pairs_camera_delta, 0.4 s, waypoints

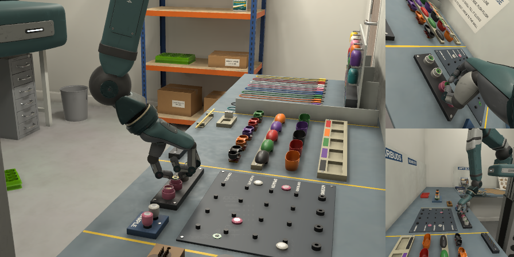R -32 104 935, 3 95 32, 99 -7 10, 3, tips 18 33 106, 18 57 109, 7 43 71. Camera 1227, 1 -95 -32

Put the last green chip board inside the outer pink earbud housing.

position x=+0 y=+0 z=+0 grip=+10 thumb thumb_x=+0 thumb_y=-5 thumb_z=+0 index index_x=-1 index_y=+9 index_z=-1 middle middle_x=+0 middle_y=+0 middle_z=+3
